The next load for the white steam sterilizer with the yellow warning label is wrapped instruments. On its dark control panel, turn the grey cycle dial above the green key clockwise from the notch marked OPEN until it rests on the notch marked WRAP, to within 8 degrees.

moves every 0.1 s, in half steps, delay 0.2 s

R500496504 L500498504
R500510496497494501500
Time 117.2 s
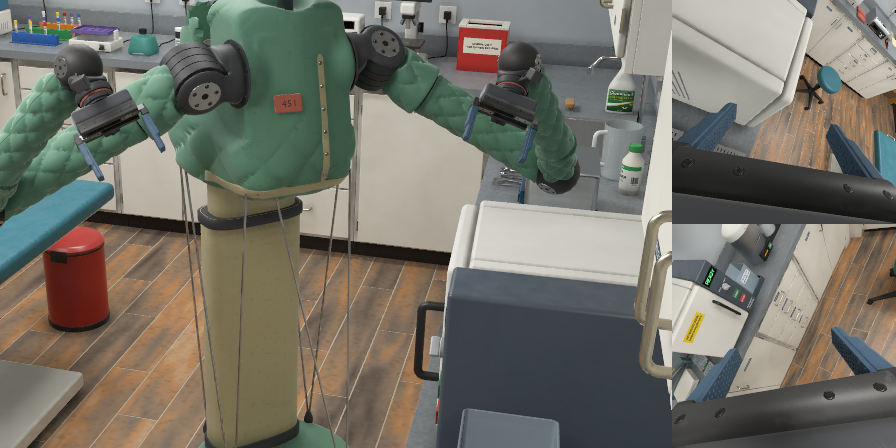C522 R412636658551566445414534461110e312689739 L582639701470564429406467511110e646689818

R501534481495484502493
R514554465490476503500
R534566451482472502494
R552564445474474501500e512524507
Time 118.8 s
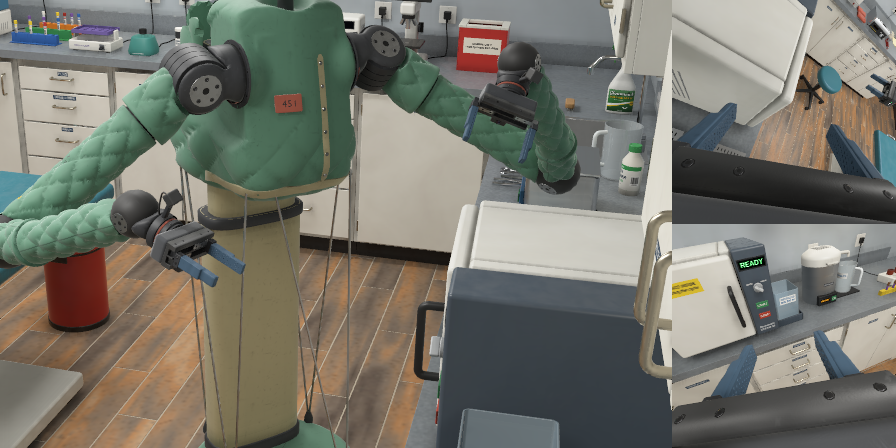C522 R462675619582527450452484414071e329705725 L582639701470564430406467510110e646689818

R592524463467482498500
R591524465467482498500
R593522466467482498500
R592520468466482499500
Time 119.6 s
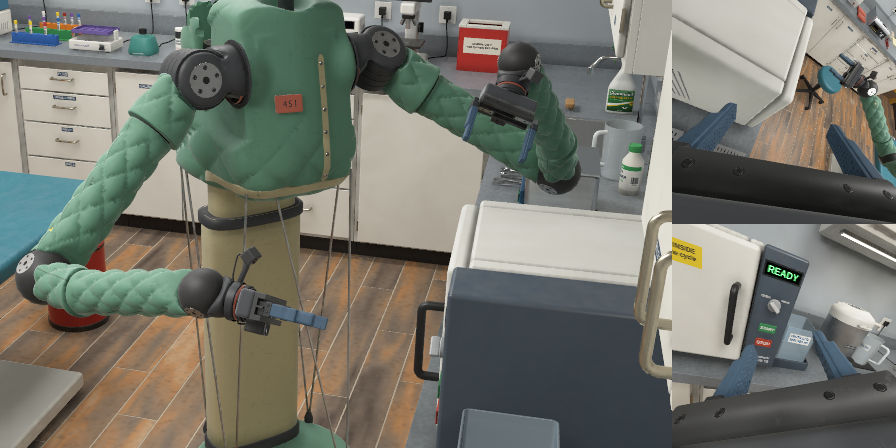C522 R502687603594503466474443422068e358717703 L582639701470564430406467510110e646689818

R585506480471486504500
R568502486474488505500
R551500490481492505500 L499496504
R530498495490496503500
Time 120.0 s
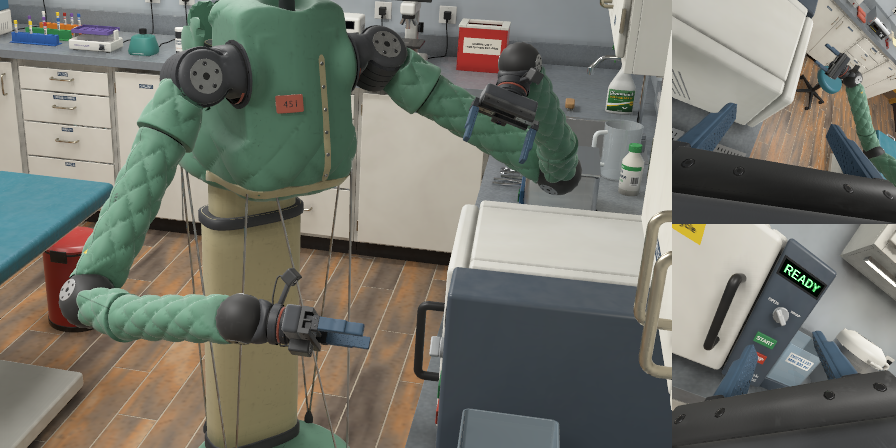C522 R520689598597500476483427434068e380724697 L583639701470564430406467510110e646689818

R511496500
hold
hold
hold
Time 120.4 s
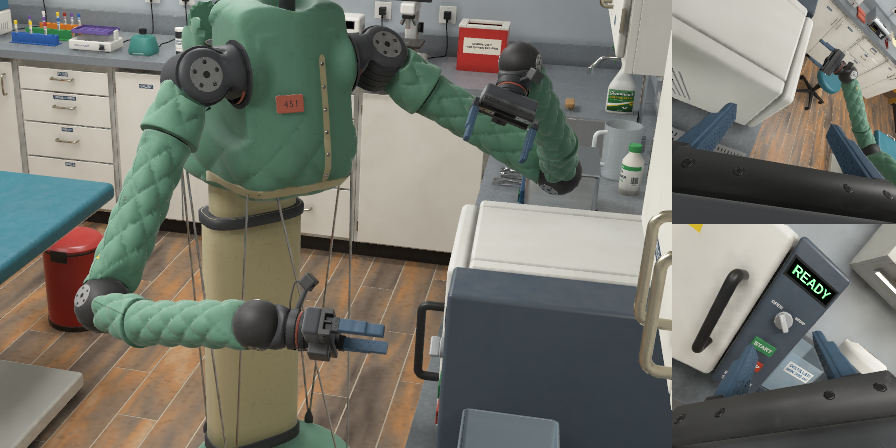C522 R524690597597500478485424437068e384724695 L583639701470564430406467510110e647689819

R499498502
hold
R499494504
hold
R497496503497500501500
hold
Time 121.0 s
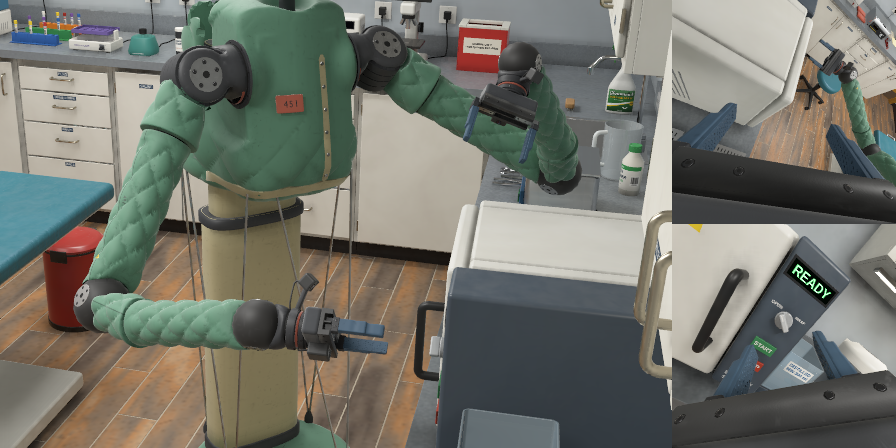C522 R524689597597500478485424437068e384724695 L583639701470564430406467510110e646689818

R499496502500500500500
R504496501501500498489
R520498497
R542498493500500500471
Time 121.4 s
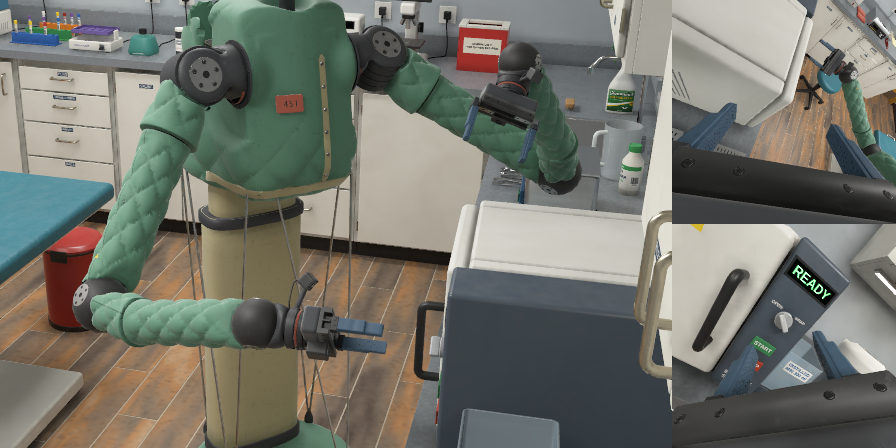C522 R524689597597500478486423437068e384724695 L583639701470564430406467511110e646689818

R558498489
R565498487500500500487
R565498489
R556496490e566500481
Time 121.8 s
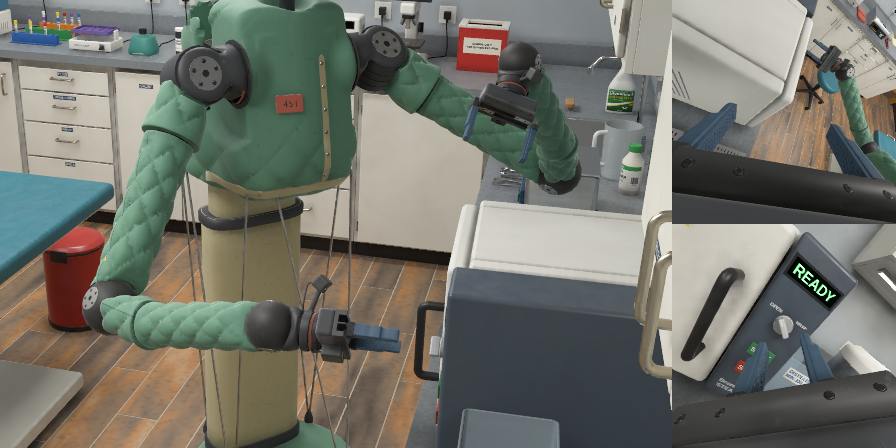C522 R533690595598500478485424437029e394724691 L583639701470564430406467510110e646689818

R542496493e553500484
R527496496e541498488
R512496498e527498491
Re517500496
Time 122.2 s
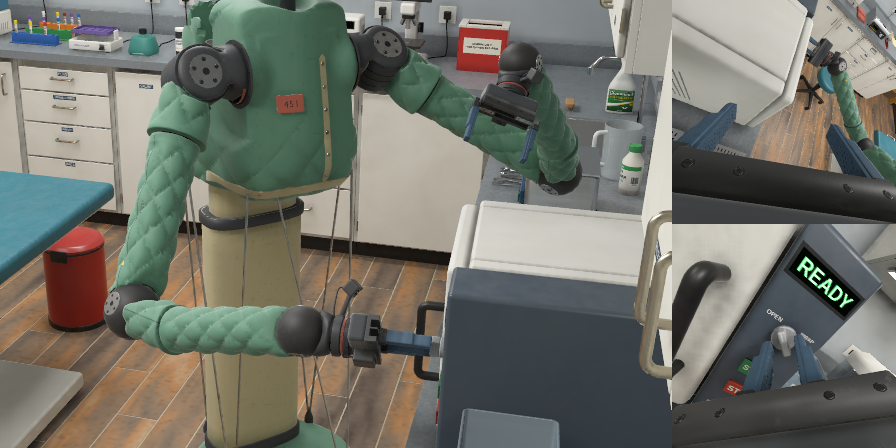C522 R544690592598500478485424437026e403724688 L583639701469564430406467510110e647689818

hold
R497496501500500500474
hold
R499496502
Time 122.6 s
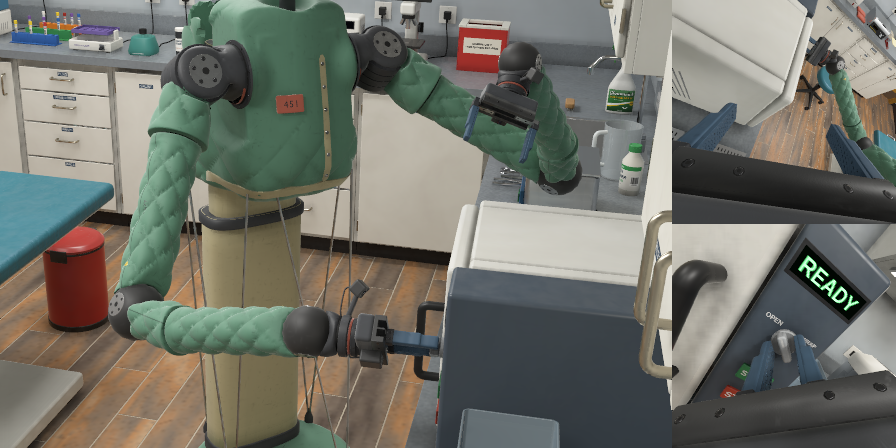C522 R545690592598500478485424437026e403724688 L583639701470564430406467510110e647689819

hold
hold
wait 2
R499496502503502499500
R499496502517502496500
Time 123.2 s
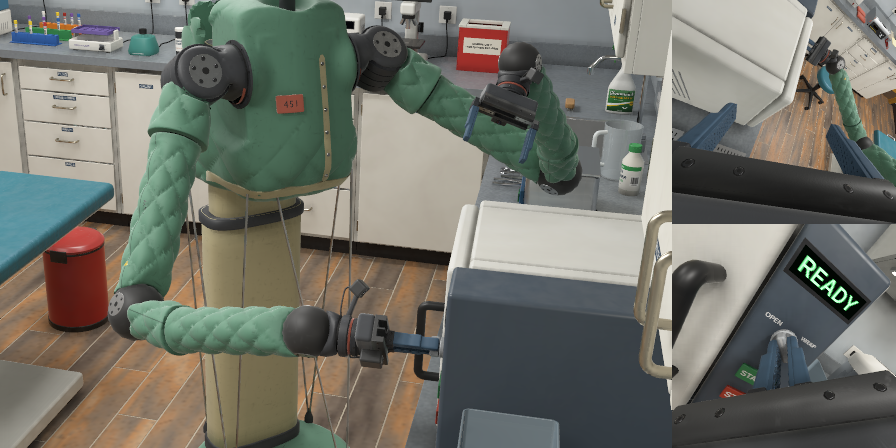C522 R545690592598500478486424437010e403724687 L583639701470564430406467511110e647689818

R499496502535500492500
R499496502555500487500
R499496502571500483500
R499496502585500480500
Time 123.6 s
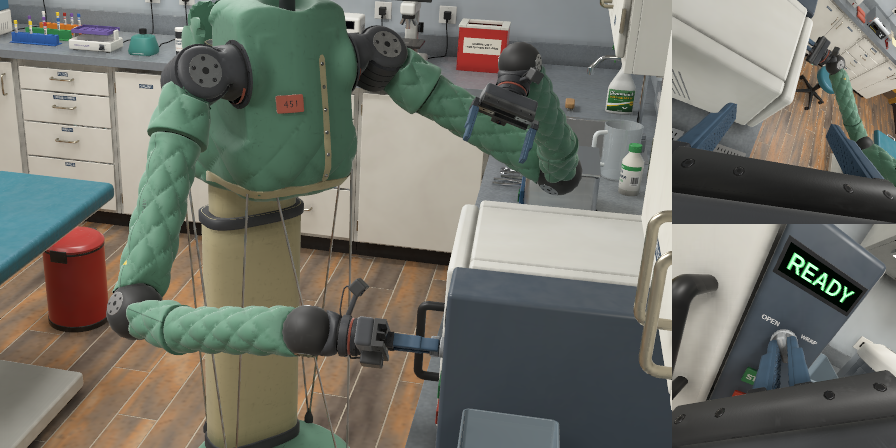C522 R545690592598500478482442421010e402723687 L583639701470564430406467511110e647689818

R499496502592500478500e506492491
R499496502596500480500
R499496502594500479500
R499496502590500479500e504492489
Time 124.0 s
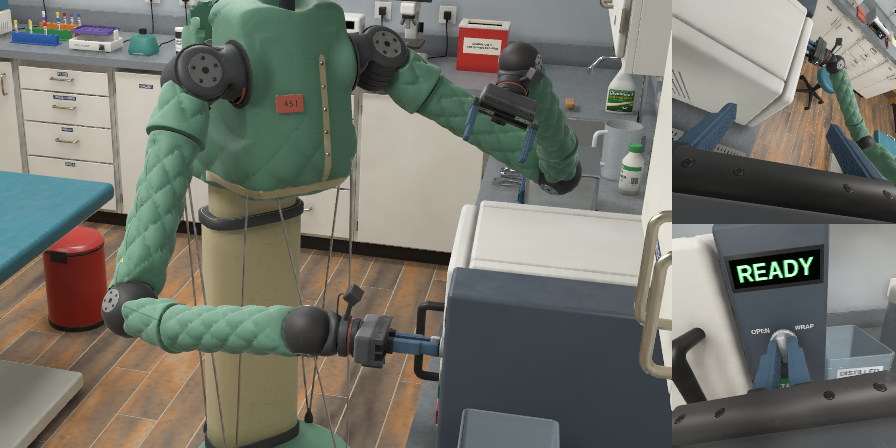C522 R545690592598500478478505403010e400721685 L583639701470564430406467510110e646689819

R499496502580500482500
R499498502568500486500
R499498502552500488500
R499498502538500491500
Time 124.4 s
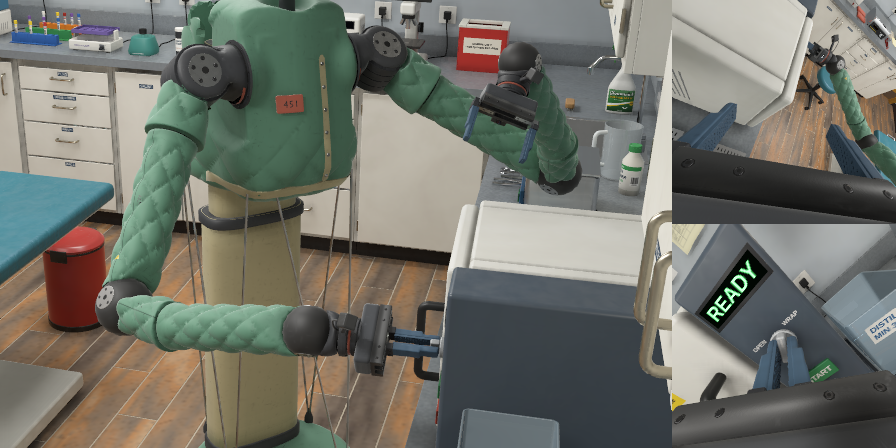C522 R545690592597500478482561423010e397719683 L583639701470564430406467510110e647689818

R499498502526500495500
hold
hold
hold
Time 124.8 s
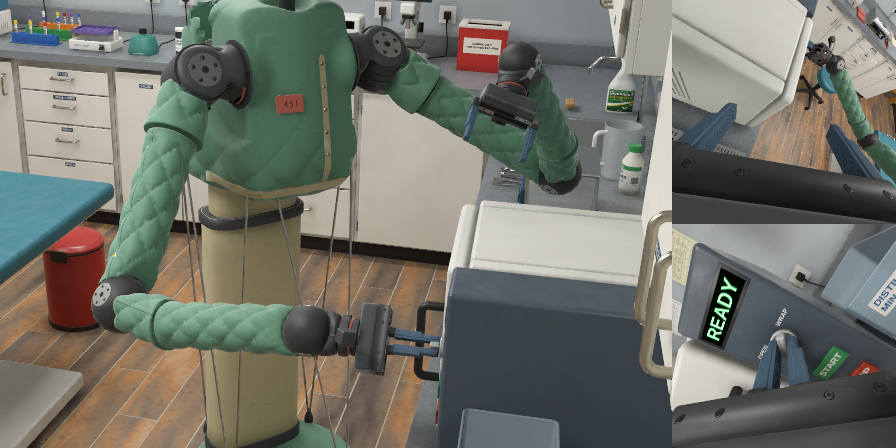C522 R545690592597500478486576437010e396717682 L583639701470564430406467510110e647689818

R499498502500498500516
hold
hold
hold
R489494506500500500518
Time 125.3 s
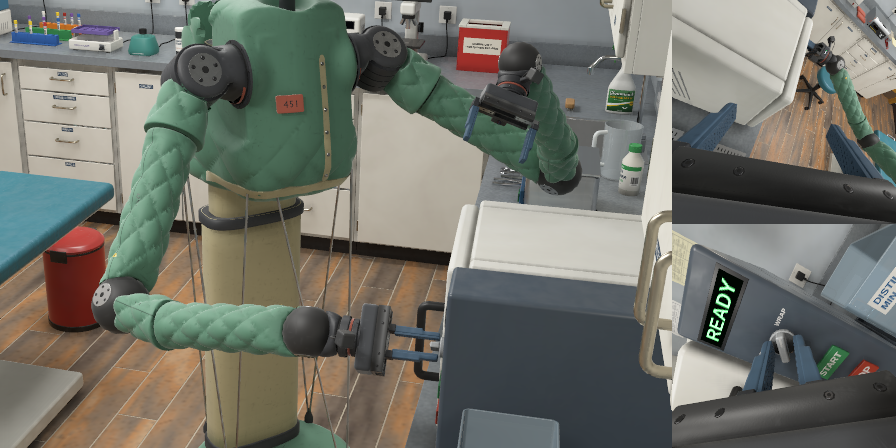C522 R546690592598500478486577437026e396718682 L583639701470564430406467510110e647689818

R472494511
R447496514500500500522
R420498518
R403496522500500500529e437506533
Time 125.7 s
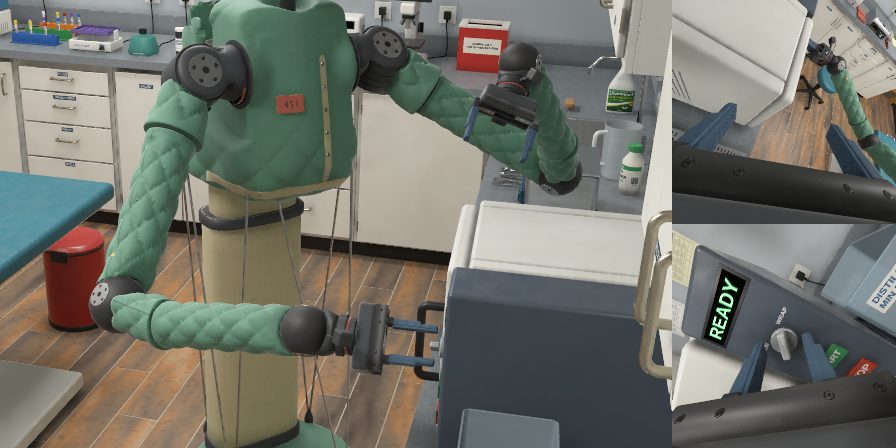C522 R542690593598500478486577437054e391717684 L583639701469564430406467511110e647689818

R398498524e433506538
R408498522500500500523e443504536
R427498516
R453498511
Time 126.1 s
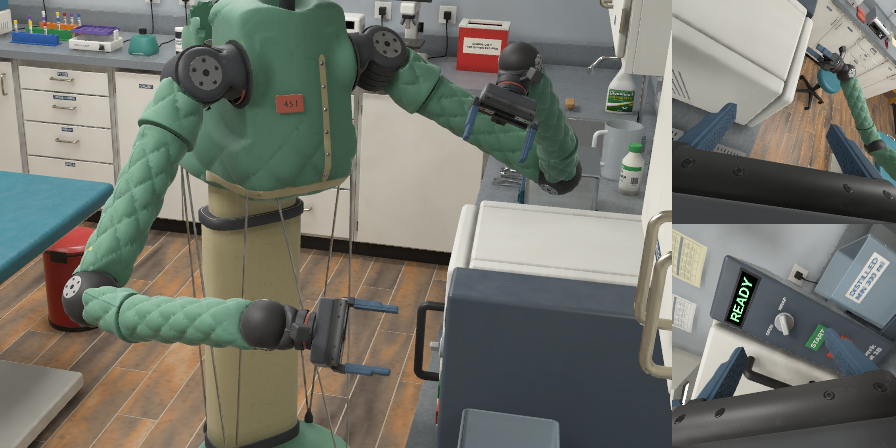C522 R522690597598501478486577438104e374717692 L583639701470564429406467511110e647689819

R480498507
L503498503
hold
hold
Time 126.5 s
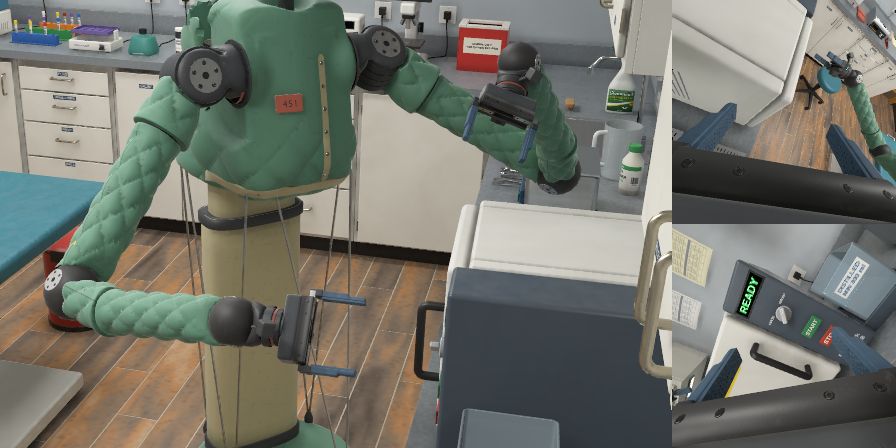C522 R514690599598501478486577438110e369717695 L582639701470564430406467511110e646689819

hold
R499496504 L499496504
R500494504
hold
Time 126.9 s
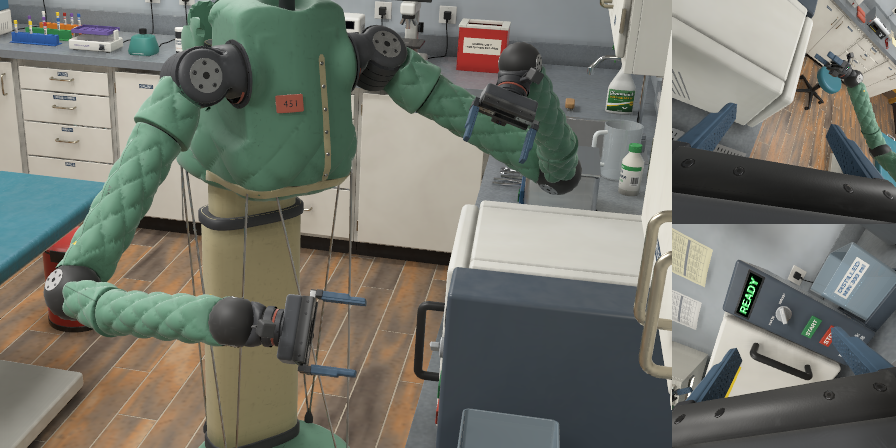C522 R514690599598500478486577438110e369717695 L583639701469564430406467511110e647689819

hold
hold
hold
hold
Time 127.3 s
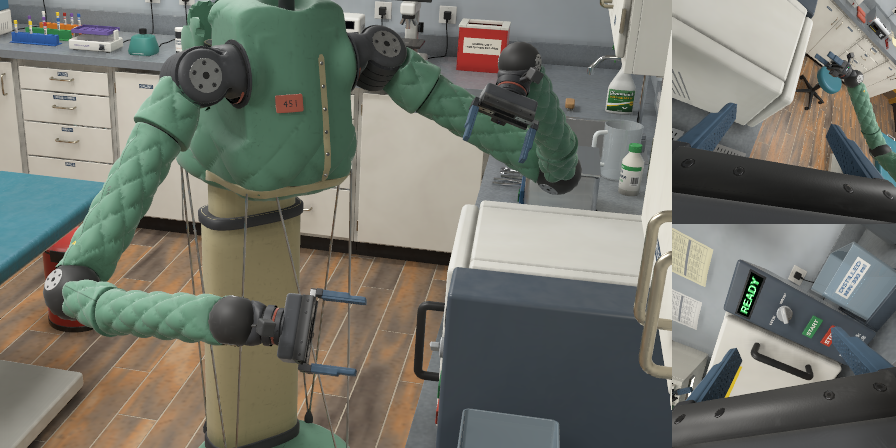C522 R514690599598500478486577438110e369717695 L583639701470564430406467510110e646689819

hold
hold
hold
hold
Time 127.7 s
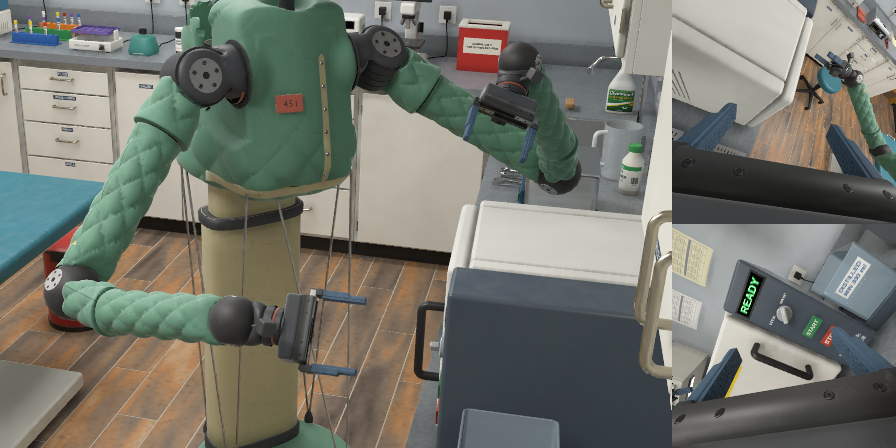C522 R514690599598500478486577438110e369717695 L583639701470564430406467510110e647689819

hold
hold
